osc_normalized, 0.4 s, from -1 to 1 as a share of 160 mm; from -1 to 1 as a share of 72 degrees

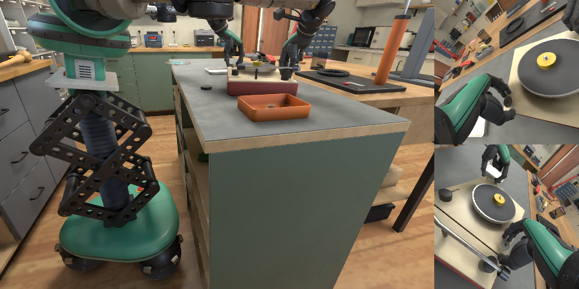R 621 -281 930, -1 0 -100, 34 94 0, 35, tips 15 22 124, 24 72 125, 6 72 126, -10 40 66, -21 39 59. L 541 -29 933, 0 0 -100, -99 -13 0, 35, tips 15 -22 124, 24 -72 126, 7 -71 126, -10 -40 66, -21 -39 59. Base. Camera 72 -900 1057, 37 80 -47, 91 -41 1

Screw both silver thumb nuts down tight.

[-0.002, 0.010, 0.003, 0.008, -0.004, 0.072, 0.27, 0.000, 0.000, 0.000, 0.000, 0.000, 0.000, 0.000, 0.000, 0.000, 0.000, 0.000, 0.000, -0.002, -0.001, 0.007, 0.002, -0.001, 0.001, -0.004, -0.001, 0.076, 0.27, 0.000, 0.000, 0.000, 0.000, 0.000, 0.000, 0.000, 0.000, 0.000, 0.000, 0.000, 0.000, 0.000, 0.000, 0.000, 0.000, 0.000, 0.000]
